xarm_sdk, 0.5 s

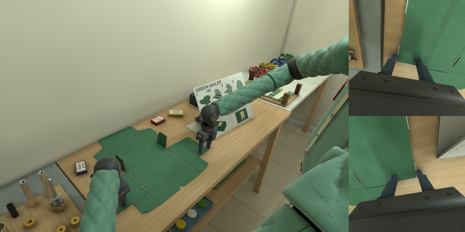R 579 -292 14, 1 5 -100, -20 -98 -5, 53. L 684 212 15, -1 -5 -100, -19 -98 5, 52. Base. Camera 211 551 770, 47 -71 -53, -83 -56 2
right.set_servo_cartesian([579.1, -292.4, 14.1, -177.3, -0.1, -11.8])
right.set_gripper_position(407)
left.set_servo_cartesian([683.9, 211.6, 14.6, 177.2, 0.2, -11.3])
left.set_gripper_position(404)
base.move(0.0, 0.0, 0.0)

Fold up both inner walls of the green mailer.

right.set_servo_cartesian([581.0, -276.8, 50.6, -174.8, -0.1, -11.6])
right.set_gripper_position(389)
left.set_servo_cartesian([680.5, 195.3, 51.5, 174.7, 0.3, -11.8])
left.set_gripper_position(385)
base.move(0.0, -0.1, 0.0)
